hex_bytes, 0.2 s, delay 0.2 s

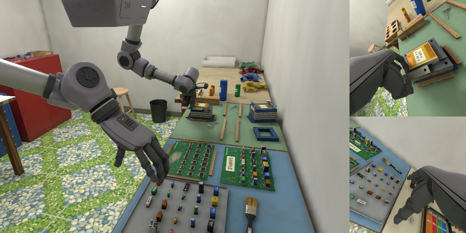R -85 316 443, 0 100 0, 96 0 -27, 96, tips 15 -12 123, 26 105 124, 5 106 125, -16 106 122, -40 102 103. L 84 474 1194, -5 99 -10, -6 -11 -99, 5, tips 15 -31 108, 22 -58 109, 5 -45 62, -12 -43 56, -28 -40 51. Base. Camera 1316, -1 40 92, 100 2 0

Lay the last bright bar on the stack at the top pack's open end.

800800800800800800000800800800800800800800800800800800800800800800800800800800800800FFF800800800800800800800800800800800800800800800800800800
